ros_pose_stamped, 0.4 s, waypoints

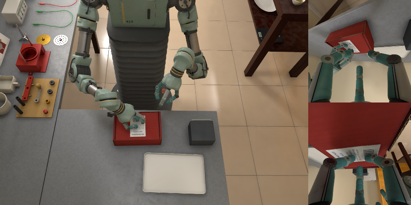R 538 4 98, 7 53 -84, -81 52 26, 27, tips 0 -20 145, 18 12 146, -20 11 146. L 461 122 187, 47 -36 -81, -5 90 -43, 47, tips 0 32 147, 27 -16 147, -27 -16 147. Base. Camera 1035 40 1236, -47 3 -88, 1 100 4
right_pose: {position: {x: 0.5378, y: 0.0042, z: 0.0982}, orientation: {x: -0.430, y: 0.859, z: 0.230, w: 0.158}}
right_gripper: {position: 0.0275}
right_thumb: {thumb_x: 0.0000, thumb_y: -0.0205, thumb_z: 0.1450}
right_index: {index_x: 0.0184, index_y: 0.0122, index_z: 0.1464}
right_middle: {middle_x: -0.0197, middle_y: 0.0114, middle_z: 0.1461}
left_pose: {position: {x: 0.4612, y: 0.1218, z: 0.1865}, orientation: {x: -0.077, y: 0.947, z: -0.208, w: 0.232}}
left_gripper: {position: 0.0473}
left_thumb: {thumb_x: 0.0000, thumb_y: 0.0317, thumb_z: 0.1465}
left_index: {index_x: 0.0273, index_y: -0.0158, index_z: 0.1467}
left_middle: {middle_x: -0.0274, middle_y: -0.0159, middle_z: 0.1467}
base: {forward: 0.0000, left: 0.0000, turn_left: 0.000}

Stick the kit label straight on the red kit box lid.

right_pose: {position: {x: 0.5364, y: 0.0039, z: 0.0907}, orientation: {x: -0.430, y: 0.860, z: 0.230, w: 0.153}}
right_gripper: {position: 0.0350}
right_thumb: {thumb_x: 0.0000, thumb_y: -0.0291, thumb_z: 0.1496}
right_index: {index_x: 0.0214, index_y: 0.0104, index_z: 0.1470}
right_middle: {middle_x: -0.0200, middle_y: 0.0116, middle_z: 0.1462}
left_pose: {position: {x: 0.4612, y: 0.1213, z: 0.1858}, orientation: {x: -0.077, y: 0.947, z: -0.208, w: 0.231}}
left_gripper: {position: 0.0475}
left_thumb: {thumb_x: 0.0000, thumb_y: 0.0320, thumb_z: 0.1463}
left_middle: {middle_x: -0.0275, middle_y: -0.0154, middle_z: 0.1466}
